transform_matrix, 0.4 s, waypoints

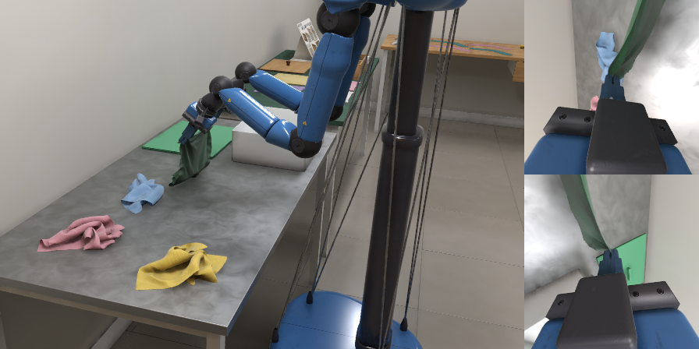R 562 -125 1000, 57 0 -82, 82 0 57, 2. L 564 118 1000, 57 0 -82, -82 0 -57, 2. Base. Camera -140 1739 1612, 24 -89 -38, -96 -27 4
right matrix: 0.003 0.823 0.568 0.562 1.000 -0.004 0.000 -0.125 0.002 0.568 -0.823 1.000; gripper: 0.002
left matrix: -0.005 -0.824 0.566 0.564 -1.000 0.004 -0.003 0.118 0.001 -0.566 -0.824 1.000; gripper: 0.002
base: 0.000 0.000 0.000

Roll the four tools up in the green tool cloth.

right matrix: 0.003 0.818 0.575 0.565 1.000 -0.004 0.000 -0.125 0.002 0.575 -0.818 1.001; gripper: 0.000
left matrix: -0.005 -0.820 0.573 0.567 -1.000 0.004 -0.003 0.118 0.001 -0.573 -0.820 1.001; gripper: 0.000
